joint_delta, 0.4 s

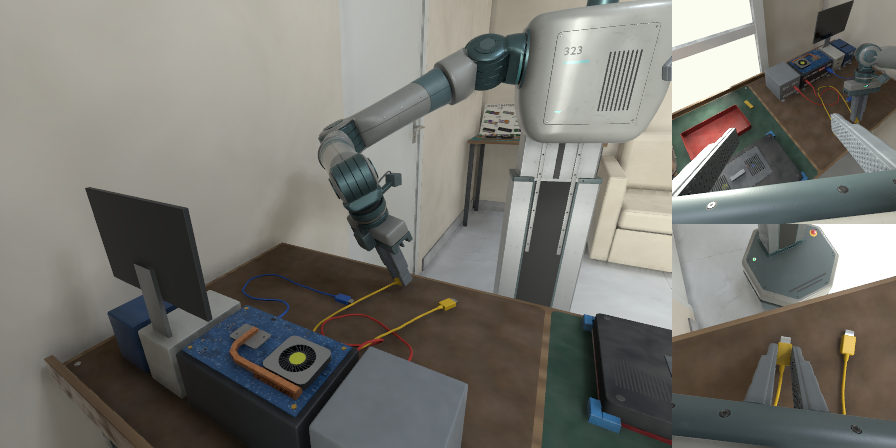R joints 44 56 -52 92 90 -100 -113, 491 -377 36, -35 27 -90, 61 80 0, 19. L joints 73 33 -46 134 -113 87 49, 551 30 406, 51 -58 -64, -68 -73 12, 128. Torso joints 751. Base. Camera 1118 -269 400, -87 -35 -36, -35 93 -5

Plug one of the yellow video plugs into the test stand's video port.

R490509538509524555678481 B500500500
